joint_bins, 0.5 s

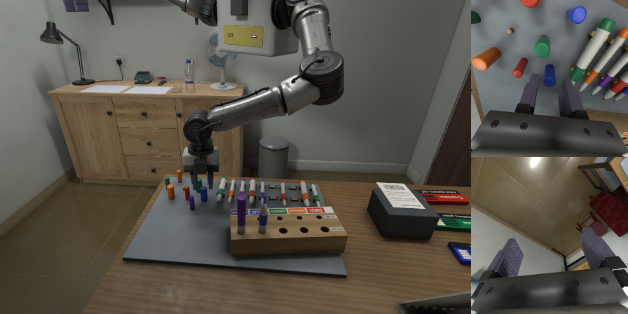R joints 119 46 -106 85 109 -97 37, 565 -312 1305, 0 0 -100, 0 100 0, 94. L joints 58 43 -86 86 67 -71 94, 521 264 854, 0 0 -100, -74 68 0, 34. Torso joints 442. Camera 911 791 1279, -62 -63 -47, -71 70 0

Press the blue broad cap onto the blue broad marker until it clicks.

128 128 128 128 128 128 128 255 118 118 127 108 124 138 121 32 128
